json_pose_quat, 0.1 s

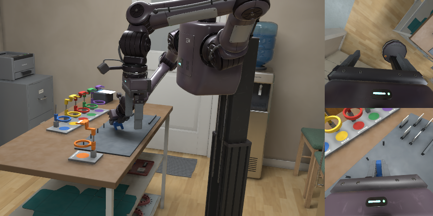R 333 -485 45, 22 -70 -68, -96 -29 0, 13. L 424 374 352, 0 0 -100, 0 -100 0, 110. Base. Camera 637 1297 661, -30 -91 -28, -95 29 5
{"right": {"position": [0.333, -0.485, 0.045], "rotation": [0.235, 0.738, -0.545, 0.321], "gripper": 0.013}, "left": {"position": [0.424, 0.374, 0.352], "rotation": [0.000, -1.000, 0.000, 0.001], "gripper": 0.110}, "base": [0.000, 0.000, 0.000]}

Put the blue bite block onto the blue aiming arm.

{"right": {"position": [0.348, -0.486, 0.082], "rotation": [0.227, 0.751, -0.538, 0.309], "gripper": 0.000}, "left": {"position": [0.423, 0.375, 0.352]}}
